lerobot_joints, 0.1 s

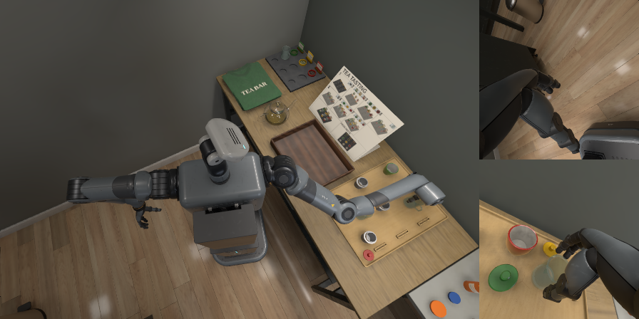R joints -40 47 67 61 44 -59 15, -67 -892 928, -2 1 -100, 3 -100 -1, 69, tips 17 4 124, 27 90 125, 6 89 125, -13 40 67. L joints 16 95 -94 94 -94 34 -64, 97 473 683, -15 -50 -85, 44 -80 40, 96, tips 17 13 122, 29 -106 123, 6 -107 125, -18 -107 121. Torso joints 691. Base. Camera -219 -55 2000, 42 -2 -91, -14 -99 -4
{"right_j1.pos": -40.1, "right_j2.pos": 47.5, "right_j3.pos": 67.4, "right_j4.pos": 61.0, "right_j5.pos": 44.4, "right_j6.pos": -58.6, "right_j7.pos": 14.6, "right_grip.pos": 72, "right_thumb_x.pos": 16.7, "right_thumb_y.pos": 3.9, "right_thumb_z.pos": 123.7, "right_index_x.pos": 27.5, "right_index_y.pos": 89.7, "right_index_z.pos": 125.3, "right_middle_x.pos": 5.6, "right_middle_y.pos": 89.2, "right_middle_z.pos": 124.8, "right_ring_x.pos": -13.1, "right_ring_y.pos": 40.2, "right_ring_z.pos": 66.6, "left_j1.pos": 15.8, "left_j2.pos": 94.5, "left_j3.pos": -94.0, "left_j4.pos": 94.4, "left_j5.pos": -94.2, "left_j6.pos": 34.3, "left_j7.pos": -64.2, "left_grip.pos": 100, "left_thumb_x.pos": 16.9, "left_thumb_y.pos": 12.6, "left_thumb_z.pos": 122.0, "left_index_x.pos": 29.1, "left_index_y.pos": -106.0, "left_index_z.pos": 123.5, "left_middle_x.pos": 5.6, "left_middle_y.pos": -106.9, "left_middle_z.pos": 124.6, "left_ring_x.pos": -18.0, "left_ring_y.pos": -107.0, "left_ring_z.pos": 121.0, "t1.pos": 690.8, "forward.pos": 0.0, "left.pos": 0.0, "turn_left.pos": 0.0}

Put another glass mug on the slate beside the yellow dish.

{"right_j1.pos": -39.9, "right_j2.pos": 47.5, "right_j3.pos": 67.3, "right_j4.pos": 60.7, "right_j5.pos": 44.4, "right_j6.pos": -58.3, "right_j7.pos": 14.6, "right_grip.pos": 72, "right_thumb_x.pos": 16.8, "right_thumb_y.pos": 4.0, "right_thumb_z.pos": 123.7, "right_index_x.pos": 27.5, "right_index_y.pos": 89.9, "right_index_z.pos": 125.3, "right_middle_x.pos": 5.6, "right_middle_y.pos": 89.0, "right_middle_z.pos": 124.8, "right_ring_x.pos": -13.2, "right_ring_y.pos": 40.2, "right_ring_z.pos": 66.1, "left_j1.pos": 15.8, "left_j2.pos": 94.5, "left_j3.pos": -94.0, "left_j4.pos": 94.4, "left_j5.pos": -94.2, "left_j6.pos": 34.3, "left_j7.pos": -64.2, "left_grip.pos": 100, "left_thumb_x.pos": 16.8, "left_thumb_y.pos": 12.6, "left_thumb_z.pos": 122.0, "left_index_x.pos": 29.1, "left_index_y.pos": -106.0, "left_index_z.pos": 123.5, "left_middle_x.pos": 5.6, "left_middle_y.pos": -106.9, "left_middle_z.pos": 124.6, "left_ring_x.pos": -18.0, "left_ring_y.pos": -107.0, "left_ring_z.pos": 121.0, "t1.pos": 690.8, "forward.pos": 0.0, "left.pos": 0.0, "turn_left.pos": 0.0}
